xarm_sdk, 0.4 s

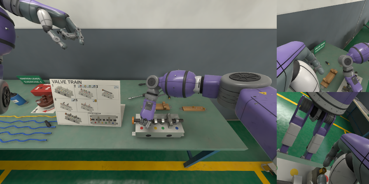R 375 -54 110, -5 3 -100, -93 35 6, 9, tips 17 30 106, 18 64 107, 6 43 74, -10 40 66. L 461 224 489, -40 -49 -78, -77 64 0, 25, tips 15 -19 125, 15 -75 125, 6 -43 74, -10 -40 66. Base. Head 0 42. Camera 117 0 575, 74 0 -67, 0 -100 0
right.set_servo_cartesian([374.6, -54.4, 109.8, 176.7, 0.5, -110.6])
right.set_gripper_position(81)
right.move_thumb(17.4, 29.7, 106.3)
right.move_index(17.6, 64.3, 107.4)
right.move_middle(6.3, 43.4, 73.9)
right.move_ring(-9.9, 40.3, 65.6)
left.set_servo_cartesian([461.4, 223.6, 488.6, 180.0, -39.2, -129.8])
left.set_gripper_position(222)
left.move_thumb(14.9, -19.0, 124.9)
left.move_index(14.7, -74.7, 125.5)
left.move_middle(6.4, -43.3, 74.4)
left.move_ring(-9.9, -40.2, 65.8)
base.move(0.0, 0.0, 0.0)
head.move(-0.1, 42.3)

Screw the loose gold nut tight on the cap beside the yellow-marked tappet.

right.set_servo_cartesian([373.6, -56.4, 109.1, 177.3, 0.0, -69.4])
right.set_gripper_position(78)
right.move_thumb(17.4, 29.9, 106.3)
right.move_index(18.2, 64.4, 107.5)
right.move_middle(6.3, 43.3, 73.6)
right.move_ring(-9.9, 40.3, 65.7)
left.set_servo_cartesian([461.5, 223.6, 488.2, 180.0, -39.3, -129.8])
left.set_gripper_position(221)
left.move_thumb(15.0, -19.0, 124.9)
left.move_index(14.6, -74.5, 125.4)
left.move_middle(6.3, -43.4, 74.6)
base.move(0.0, -0.2, 0.0)
